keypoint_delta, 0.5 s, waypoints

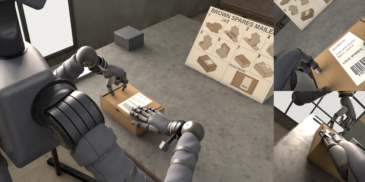R 53 832 815, -30 91 29, -62 -42 66, 31, tips 56 104 74, 27 144 96, 5 155 100, -18 147 95, -40 124 84. L -65 760 991, 4 100 3, -80 5 -59, 19, tips 15 -23 124, 15 -71 125, 7 -43 74, -10 -40 66, -21 -39 59. Base. Camera 1565, 1 61 79, 100 -1 0

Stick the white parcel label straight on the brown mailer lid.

R513481492496500497502504492t499501500i500499501m500497504r500497504l500499502 L500507499497500499504498505t501502501i500500500m500500499r500500500l501500499 B500500500
